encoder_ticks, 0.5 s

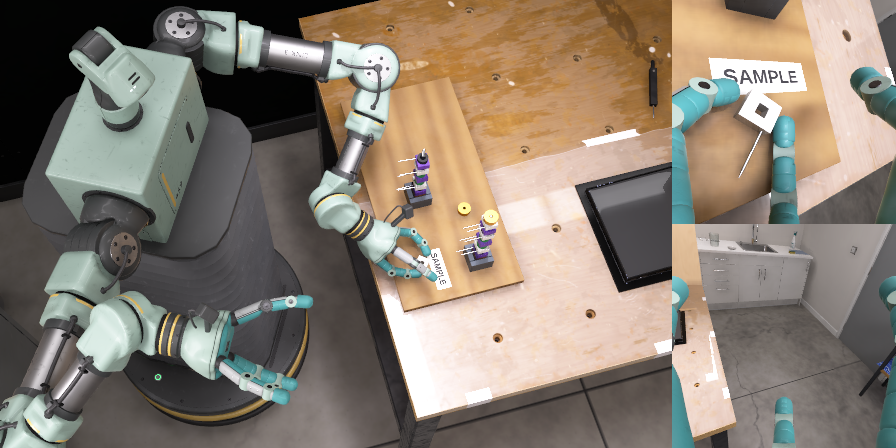R joints 32 96 17 141 -138 75 -31, 420 -372 563, 100 3 -7, 0 -94 -35, 142, tips 0 -82 147, 71 41 147, -71 41 147. L joints 79 16 -122 110 34 -90 -59, 556 10 35, 80 -17 -57, 45 -45 77, 60, tips 0 62 147, 39 -23 147, -6 -4 147. Torso joints 429. Camera 583 -677 1749, -12 40 -91, 97 23 -2
2414,3136,2244,3653,476,2901,1701,142,0,-82,147,71,41,147,-71,41,147,2951,2227,661,3296,2437,1027,1373,60,0,62,147,39,-23,147,-6,-4,147,429

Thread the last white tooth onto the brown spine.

2414,3137,2244,3653,476,2901,1701,142,0,-82,147,71,41,147,-71,41,147,2951,2227,661,3296,2437,1027,1373,51,0,62,146,25,-15,146,-7,-5,146,429
